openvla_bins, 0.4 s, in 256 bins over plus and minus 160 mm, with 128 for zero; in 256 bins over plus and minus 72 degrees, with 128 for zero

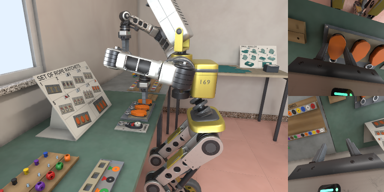R -122 -311 1307, 0 95 31, -21 30 -93, 62. L 6 25 1162, 0 95 31, -20 31 -93, 49. Base. Camera 425, 0 -95 -31

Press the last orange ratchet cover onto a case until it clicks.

128 128 128 128 128 128 144 128 134 130 128 128 128 91 128 128 128
